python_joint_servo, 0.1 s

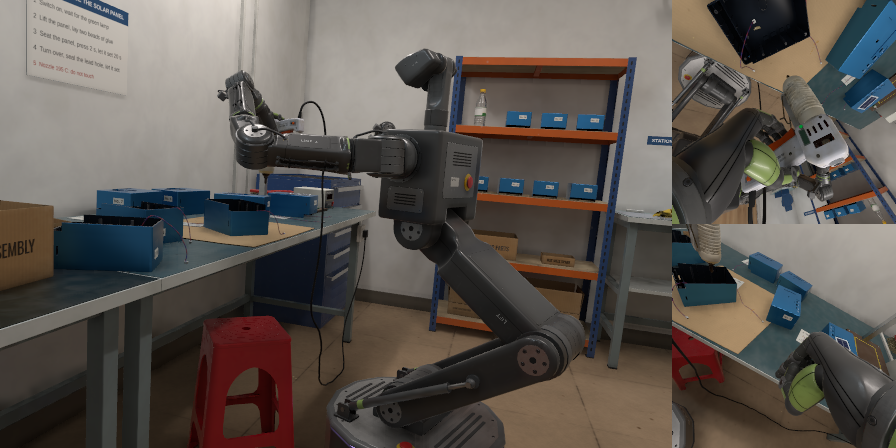R joints 75 65 -50 106 93 -76 21, 476 -243 912, -8 25 -96, 91 41 3, 0, tips 21 44 80, 18 48 124, 6 43 75, -10 40 66, -22 39 60. L joints 87 46 -51 85 124 -89 144, 494 122 1051, 5 -100 -1, 6 0 100, 49, tips 15 -16 124, 21 -80 126, 4 -79 125, -13 -78 121, -28 -77 109. Torso joints 227. Base. Camera -635 1286 965, 60 -79 -12, -79 -61 7
right.servo_j([1.316, 1.128, -0.878, 1.856, 1.630, -1.326, 0.364])
right.gripper.move(0.000)
right.move_thumb(0.021, 0.044, 0.080)
right.move_index(0.018, 0.048, 0.124)
right.move_middle(0.006, 0.043, 0.075)
right.move_ring(-0.010, 0.040, 0.066)
right.move_little(-0.022, 0.039, 0.060)
left.servo_j([1.523, 0.812, -0.897, 1.483, 2.163, -1.551, 2.509])
left.gripper.move(0.049)
left.move_thumb(0.015, -0.016, 0.124)
left.move_index(0.021, -0.080, 0.126)
left.move_middle(0.004, -0.079, 0.125)
left.move_ring(-0.013, -0.078, 0.121)
left.move_little(-0.028, -0.077, 0.109)
torso.move(0.227)
base.move(0.000, 0.000, 0.000)

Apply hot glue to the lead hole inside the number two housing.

right.servo_j([1.295, 1.125, -0.856, 1.848, 1.666, -1.304, 0.145])
right.move_thumb(0.021, 0.044, 0.081)
right.move_index(0.018, 0.047, 0.125)
right.move_ring(-0.010, 0.039, 0.067)
left.servo_j([1.507, 0.905, -0.853, 1.551, 2.224, -1.581, 2.525])
left.gripper.move(0.034)
left.move_thumb(0.015, -0.031, 0.122)
left.move_index(0.020, -0.068, 0.124)
left.move_middle(0.004, -0.073, 0.124)
left.move_ring(-0.013, -0.076, 0.121)
left.move_little(-0.027, -0.076, 0.109)
